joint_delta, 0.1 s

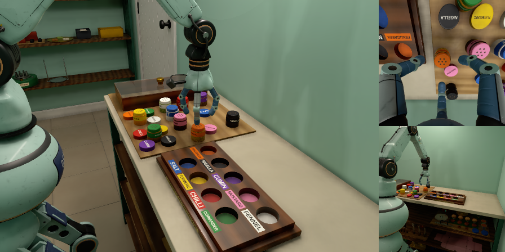R joints 4 31 101 1 40 -65, 491 -38 102, 0 0 -100, 50 87 0, 76, tips 0 -46 146, 40 23 147, -40 23 147. Torso joints 281. Base. Camera 136 -768 494, 36 81 -47, 91 -40 0

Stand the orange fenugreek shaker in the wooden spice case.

R500509501499490500498t500503500i498499500m502499500
